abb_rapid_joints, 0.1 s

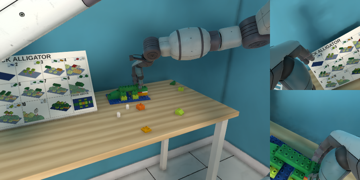R joints 59 34 -75 91 18 -71 78, 737 -126 814, 4 -2 -100, 97 -25 4, 31, tips 21 32 152, 29 83 154, 6 84 154. L joints 33 53 -3 112 50 -89 20, 636 451 1134, 0 0 -100, -100 0 0, 119, tips 21 14 152, 30 -130 154, 6 -130 154. Torso joints 560. Base. Camera -151 461 1199, 78 -50 -37, -53 -85 1
T_ROB_R: MoveAbsJ [59.0,34.1,-75.2,90.8,18.1,-70.9,78.5], vmax, fine, tool0;
T_ROB_R: g_MoveTo 30.6;
T_ROB_R: Set_thumb [20.7,32.5,152.4];
T_ROB_R: Set_index [29.3,83.3,154.1];
T_ROB_R: Set_middle [5.6,83.6,154.1];
T_ROB_L: MoveAbsJ [33.1,53.4,-3.2,112.4,50.3,-88.7,19.7], vmax, fine, tool0;
T_ROB_L: g_MoveTo 119.0;
T_ROB_L: Set_thumb [21.4,13.5,151.9];
T_ROB_L: Set_index [29.9,-129.6,153.6];
T_ROB_L: Set_middle [5.8,-130.1,154.5];
Set_torso [560.0];
Set_base [0.0,0.0,0.0];

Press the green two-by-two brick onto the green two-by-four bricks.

T_ROB_R: MoveAbsJ [59.3,34.3,-74.8,91.5,18.7,-71.8,78.2], vmax, fine, tool0;
T_ROB_R: g_MoveTo 44.9;
T_ROB_R: Set_thumb [20.7,24.4,152.4];
T_ROB_R: Set_index [29.2,91.5,154.1];
T_ROB_R: Set_middle [5.6,91.7,154.1];
T_ROB_L: MoveAbsJ [33.0,53.3,-3.2,112.4,50.3,-88.6,19.7], vmax, fine, tool0;
Set_base [0.1,-0.1,0.0];
